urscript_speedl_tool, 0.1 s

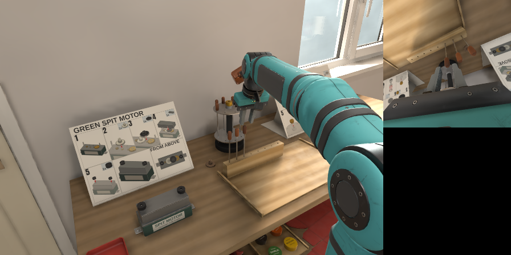R 168 416 831, -9 96 28, -97 -1 -26, 27. Base. Camera 651, -4 46 89, 100 8 0

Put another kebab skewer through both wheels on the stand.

speedl(in_tool([0.001, 0.007, 0.103, 0.00, 0.00, 0.00]), a=5)
rq_move(193)
set_base([0.000, 0.000, 0.00])
